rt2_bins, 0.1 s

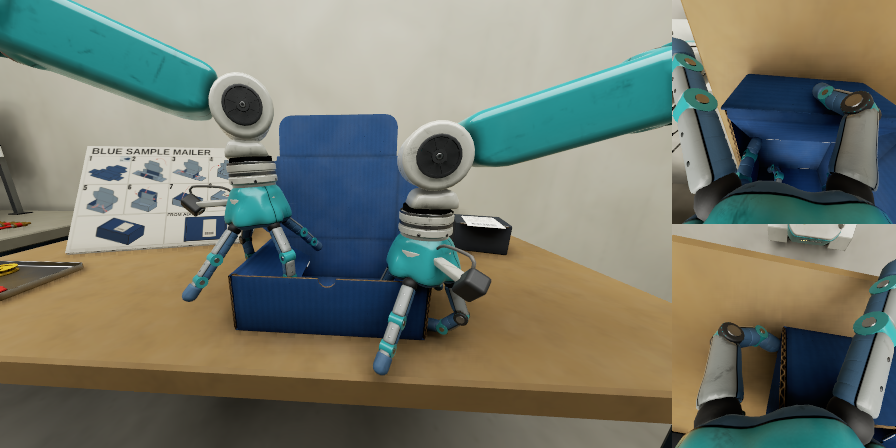R 426 -106 5, -1 -1 -100, 63 78 -1, 16, tips 0 -14 109, 99 0 106, 0 15 109, -98 0 106. L 467 99 59, 0 -7 -100, 70 71 -5, 84, tips 0 48 123, 97 0 108, 0 -49 123, -96 0 108. Base. Head 0 14. Camera 169 1 209, 97 0 -25, 0 -100 0

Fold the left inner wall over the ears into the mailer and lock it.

0 128 128 128 128 128 128 225 128 128 128 128 128 128 128 128 128 128 128 128 129 129 126 132 128 128 153 128 125 127 126 128 129 128 133 127 129 128 129 128 128 128 128 128
